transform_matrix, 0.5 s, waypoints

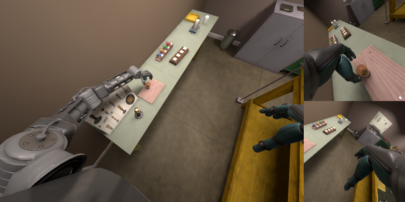R 421 -185 1467, 0 0 -100, 100 0 0, 96, tips 15 -12 123, 21 106 124, 4 106 125, -13 107 122. L 648 385 985, 1 0 -100, -99 13 -1, 64, tips 15 -8 124, 24 -86 125, 6 -86 125, -10 -40 66. Base. Camera 210 35 1746, 35 24 -91, 57 -82 0
right matrix: -0.001 1.000 -0.001 0.421 1.000 0.001 0.000 -0.185 0.000 -0.001 -1.000 1.467; gripper: 0.096; thumb: 0.015 -0.012 0.123; index: 0.021 0.106 0.124; middle: 0.004 0.106 0.125; ring: -0.013 0.107 0.122
left matrix: -0.129 -0.992 0.005 0.648 -0.992 0.129 -0.003 0.385 0.002 -0.006 -1.000 0.985; gripper: 0.064; thumb: 0.015 -0.008 0.124; index: 0.024 -0.086 0.125; middle: 0.006 -0.086 0.125; ring: -0.010 -0.040 0.066
base: 0.000 0.000 0.000

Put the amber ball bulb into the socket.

right matrix: 0.000 1.000 -0.001 0.421 1.000 0.000 0.000 -0.185 0.000 -0.001 -1.000 1.467
left matrix: -0.129 -0.992 0.005 0.647 -0.992 0.129 -0.003 0.383 0.002 -0.005 -1.000 0.934; thumb: 0.015 -0.007 0.124; index: 0.024 -0.087 0.125
